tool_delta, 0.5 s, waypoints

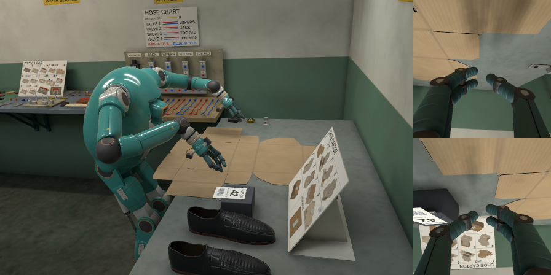R 20 633 1256, 64 76 -13, 22 -1 98, 13, tips 0 -16 146, 12 14 147, -12 14 147. L 161 627 1850, 64 75 -16, 23 2 97, 13, tips 0 15 145, 12 -15 147, -12 -14 146. Base. Camera 735, -2 37 93, 100 6 0

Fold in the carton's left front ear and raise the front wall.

R499500499500500500501t500500500i500500500m500500500 L499500499500500500501t500500500i500500500m500500500 B461506499
